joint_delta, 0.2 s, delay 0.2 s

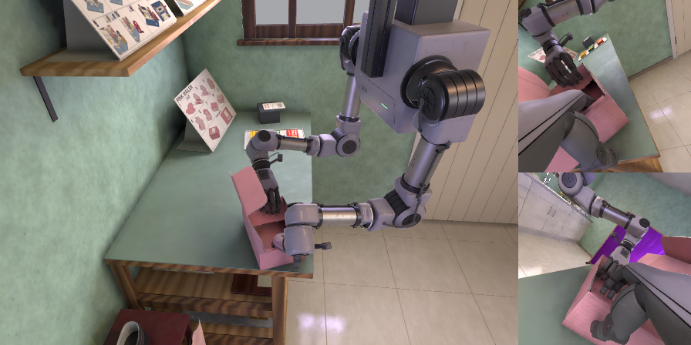R joints -1 -5 106 52 -101 -80, 362 -73 857, -1 32 -95, -3 95 32, 46, tips 15 18 124, 23 79 125, 5 80 125, -14 78 121, -34 77 110. L joints -4 -6 106 32 -101 -84, 349 136 817, 0 -1 -100, 0 100 -1, 45, tips 15 -17 124, 23 -77 125, 5 -77 125, -13 -76 122, -34 -76 109. Torso joints 532. Base. Camera 553 811 1653, -13 -80 -58, -98 19 -4

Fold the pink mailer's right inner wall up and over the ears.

R499499501499500500497t500501500i500498500m500498500r500498500l500498500 L493493501477512503497t500500500i499509499m500496501r500500500l500500500 B500500500
